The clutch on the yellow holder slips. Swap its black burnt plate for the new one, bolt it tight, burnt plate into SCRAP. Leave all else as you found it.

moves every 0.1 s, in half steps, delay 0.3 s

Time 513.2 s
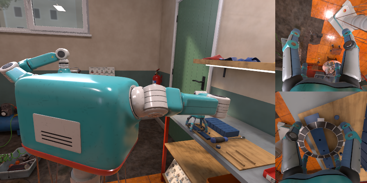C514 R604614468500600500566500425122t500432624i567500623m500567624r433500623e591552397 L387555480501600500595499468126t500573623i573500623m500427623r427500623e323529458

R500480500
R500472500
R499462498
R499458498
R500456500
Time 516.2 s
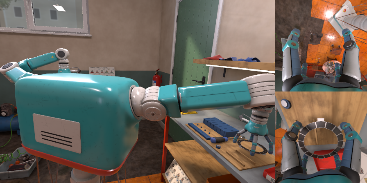C514 R645602394500600500582500442122t500431624i568500623m500567624r433500623e594524350 L387555480501600500595499468126t500573623i573500623m500427623r427500623e323529458

R539504426500492500500i487499503m502489502r513499503
R537508433500492500500i487499503m502489502r513499503
R533508441499494498500i487499503m502489503r513499503
R527508449499494498500i487499503m502489503r513499503
R523508456500494500500i487499503m502489503r513499503
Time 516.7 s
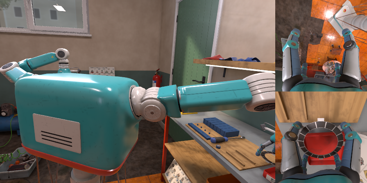C514 R657603374499600500586501449122t500431623i567500623m500567624r433500623e594526348 L387555480501600501595499468126t500573623i573500623m500427623r427500623e323529458

R519508463500496500500i487499503m502489502r513499503
R510504478i487499503m502489502r513499503
Ri487499503m502490502r513499503
Ri487499503m502490502r513499503
Ri487499503m502490503r513499503
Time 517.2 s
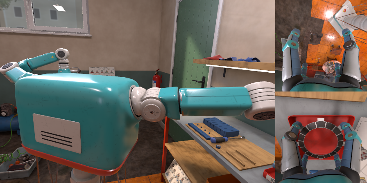C514 R662606363500600500588500453122t500431623i567500623m500567624r433500623e595531348 L387555480501600501595499468126t500573623i573500623m500427623r427500623e323529458

R502498499i487499503m502490503r513499503
R502504493i487499502m502490502r513499502
R503510489i487499503m502489502r513499503
R504516486i487499503m502489502r513499503
R504518486i487498503m502490502r513498503
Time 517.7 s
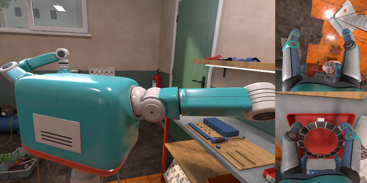C514 R663607362500600500588500452122t500431623i567500623m500567624r433500623e595532348 L387555480501600501595499468126t500573623i573500623m500427623r427500623e323529458

R503520489i487498503m502490503r513498503
R502522493t501507502i487498503m502490503r513498503
R501522496i487498503m502490503r513498503
R499520498i487498503m502490502r513498503
R500518500i487498503m502489502r513498503
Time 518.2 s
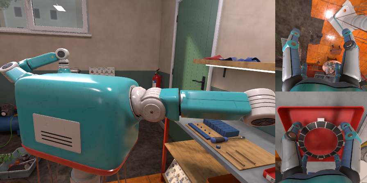C514 R664612359500600500588500452122t500432624i567500623m500567624r433500623e595537349 L387555480501600501595499468126t500573623i573500623m500427623r427500623e323529458

R500514500i486498503m502489502r513498503
R500506500i486498503m502490502r513498503
Ri487498502m502490502r513498502
Ri487498502m502490502r513498502
Ri487498502m502490502r513498502
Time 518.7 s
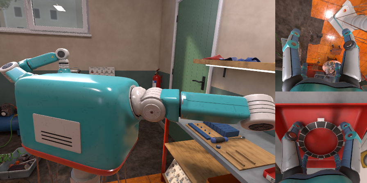C514 R664616359501600500588500452122t500432624i567500623m500567624r433500623e596541350 L387555480501600501595499468126t500573623i573500623m500427623r427500623e323529458

Rt500505501i490499502m501492502r510499502
Rt500502500i497500501m500497501r503500501
Rt500499500i501500500m500501500r499500500
Rt500498500i502500500m500502500r498500500
Rt500497500i503500500m500503500r497500500
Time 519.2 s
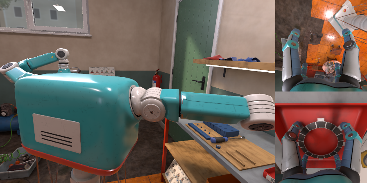C514 R664616359501600500588499452123t500431623i568500623m500567623r432500623e596541350 L387555480501600501595499468126t500573623i573500623m500427623r427500623e323529458

Rt500496499i504500500m500504499r496500500
Rt500491497i509500498m500509497r492500498
Rt500491496i509500497m500510496
Rt500494497i507500497m500509496r496500498
Rt500500499i502500499m500504498
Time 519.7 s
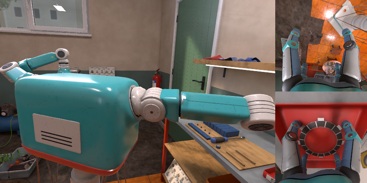C514 R664616359500600500588500452126t500424622i576500622m500574622r425500622e596541350 L387555480501600501595499468126t500573623i573500623m500427623r427500623e323529458

R499498498i499500500m500499500
Rt500502501
hold
Ri499500500
hold
